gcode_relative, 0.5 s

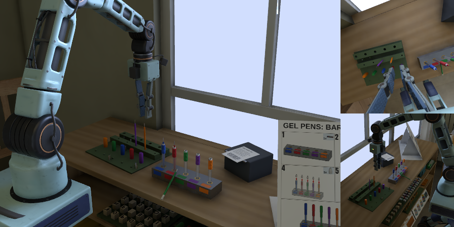R 508 32 184, 0 -1 -100, -14 -99 1, 18. Camera -509 -759 644, 78 52 -34, 56 -83 -1

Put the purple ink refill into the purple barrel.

G91 G1 X22.5 Y60.2 Z-18.0 A0.4 B0.1 C-0.4 S18.0
